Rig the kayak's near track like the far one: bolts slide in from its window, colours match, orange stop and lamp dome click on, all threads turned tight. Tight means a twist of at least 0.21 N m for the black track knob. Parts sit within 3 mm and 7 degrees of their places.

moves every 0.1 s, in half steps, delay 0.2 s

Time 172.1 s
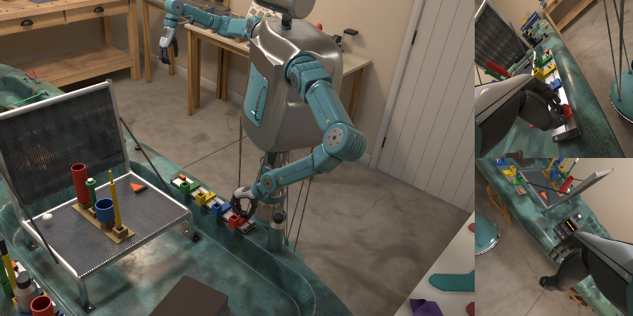C534 R440691728517595525447531421044t515517625i523576625m507576626e502664763 L524760549501600500589499455024t515474624i524435625m507435626e587660511

L499500499499468501500t501499500i500501500m499502500
L497500497499468501500t501493499i500502499m499504499
Lt501488497i499503498m499506498
L500500500500506500500t501488497i499504498
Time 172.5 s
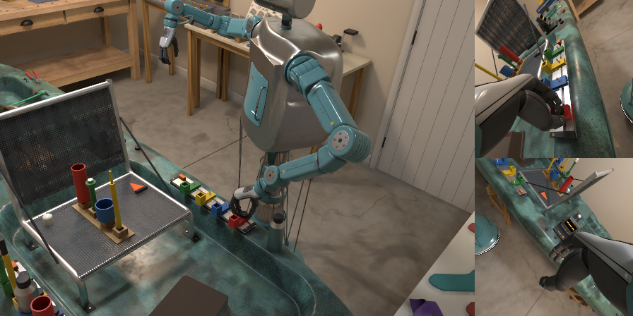C534 R440691728517595525447531421044t515517625i523576625m507576626e502664763 L523760549501600500597499477022t515474624i524438625m506436626e591663513

L500500500500524500500i499505499m500506498
L500500500500530500500m500507498
L500500500500532500500t500488498
L500500500500532500500t500488497i499505498
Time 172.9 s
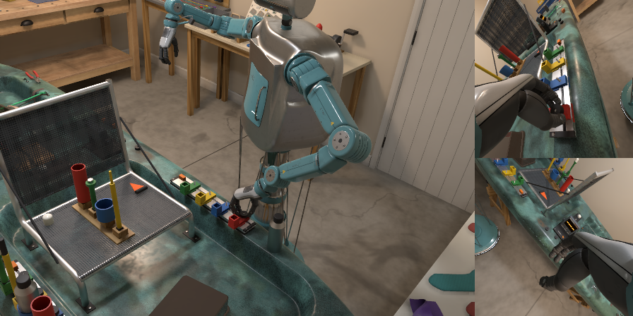C534 R440691728517595525447531421044t515517625i523576625m507576626e502664763 L523761549501600500594499466020t516473624i524439625m506436625e589662512

L500500500501532499500
L500500500501530499500t499487496m500506497
L500500500500526500500t499487497
L501500499500526500500
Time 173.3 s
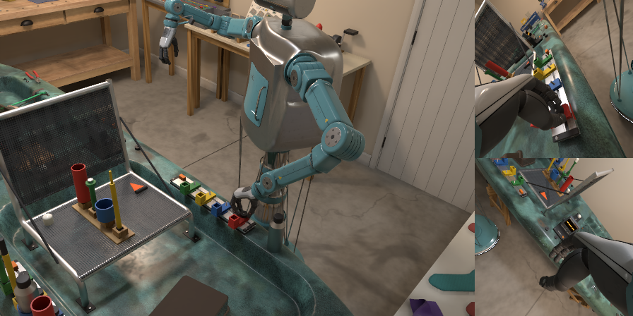C534 R440691728517595526447531421044t515517625i523576625m507576626e502664763 L523761549501600500585499447020t516473624i524439625m506437625e584659510

L499500499500526500500
L499500499500526500500
L499500501500526500500t497488497m500507498
L499500501501526501500e503512503
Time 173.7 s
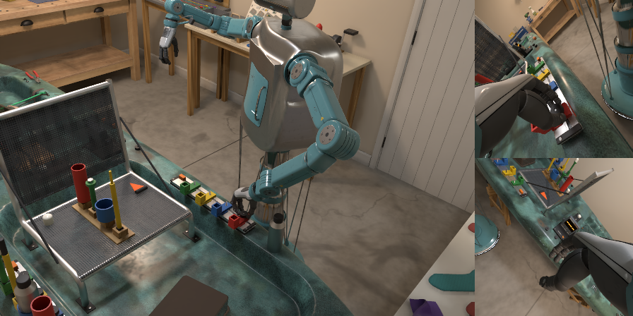C534 R440691728517595525447531421044t515517625i523576625m507576626e502664763 L524761548501600500572499431020t516472624i524438625m506436625e580658509

L497500500501526501500
L497500500500526500500
L497500500500544500500
L499500501500578500500
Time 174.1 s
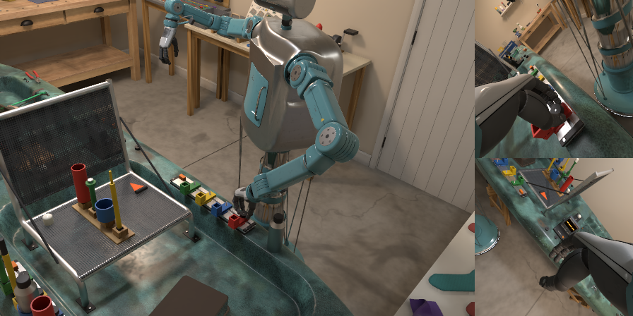C534 R440691728517595525447531421044t515517625i523576625m507576626e502664763 L524761548501600500558500419020t516472624i524439625m506436625e580660509

L499500501500602500500
L496500502500610500500
L497500500500612500500
L499500501501612499500
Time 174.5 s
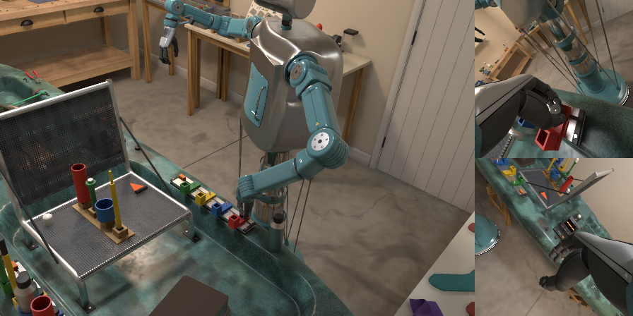C534 R440691728517595526447531421044t515517625i523576625m507576626e502664763 L524761549500600500495500400020t516473624i524439625m506437625e572668511

L500500500499610499500
L500500500499610499500t497487496m500507497e432530519
L499500501499612499500
L499500501499612499500e439516520
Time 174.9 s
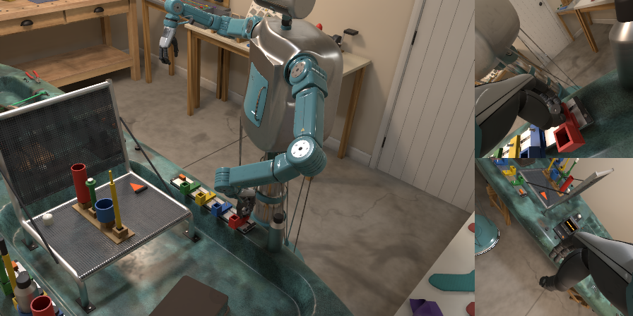C534 R440691728517595526447531421044t515517625i523576625m507576626e501664763 L524761548500600501424500435020t515473624i524439625m506437625e558676514

L500500503500588500500
L500500503500544500500
hold
L502500504499502499500
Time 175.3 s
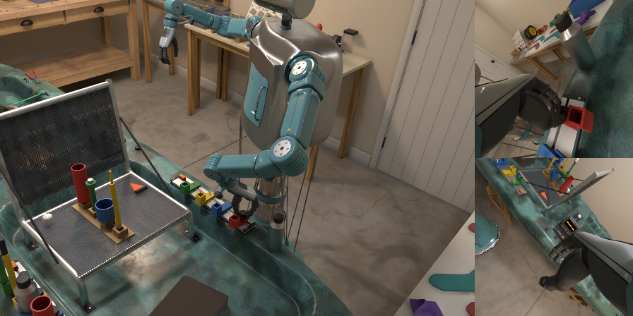C534 R440691728517595526447531421044t515517625i523576625m507576626e502664763 L523761548500600501401500488020t515473624i524439625m507436625e550678517

hold
hold
L502500504500496500500t498494499i500502500m500504499
L502500504500486500500t500501500i500501500m500501500
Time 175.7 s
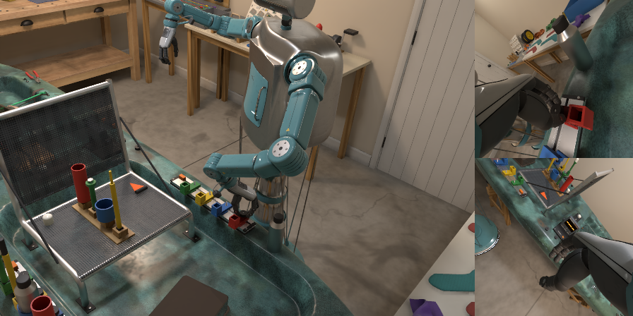C534 R440691728517595526447531421044t515517625i523576625m507576626e502664763 L524761548501600500401501490020t515473624i524439625m507436625e549678517

L502500504500450500500i500499500m500499500
L500500503499412499500t500501500i500498500m500498500
L500500503499394499500t500501500i500498500m500498500
L500502500499392501500t500502500i500497500m500497500
